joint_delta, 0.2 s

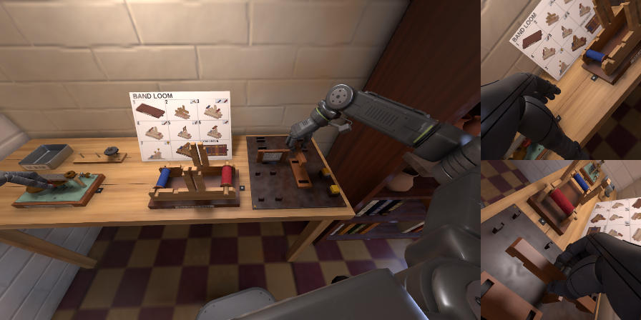R joints 86 70 -83 93 112 -73 -59, 501 -329 153, 5 -13 -99, 22 97 -11, 12, tips 12 28 105, 19 52 103, 3 52 102, -9 34 56, -18 33 50. L joints 132 99 -110 122 96 -74 0, 402 380 237, 0 0 -100, -91 42 0, 81, tips 13 10 103, 18 -89 104, 3 -90 105, -11 -90 102, -24 -88 86. Torso joints 698. Base. Head -14 46. Camera 131 -20 541, 67 -17 -72, -25 -97 0

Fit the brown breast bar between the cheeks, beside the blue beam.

R549439497552480505628488t500511497i500496499m500496498r500500500l501500500 L500501499500500501499500 B500500500
